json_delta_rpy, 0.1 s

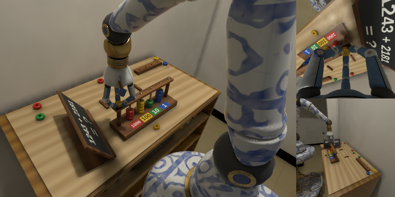R 441 15 153, 0 -1 -100, 88 47 0, 20, tips 0 -18 146, 15 9 146, -15 10 146. Base. Camera 75 305 570, 49 -59 -64, -71 -70 10

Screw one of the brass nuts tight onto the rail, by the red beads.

{"arm": {"position": {"x": 0.3, "y": -0.4, "z": -0.4}, "rotation": {"roll": 0.2, "pitch": -0.3, "yaw": -10.8}, "grip": 0.03}}
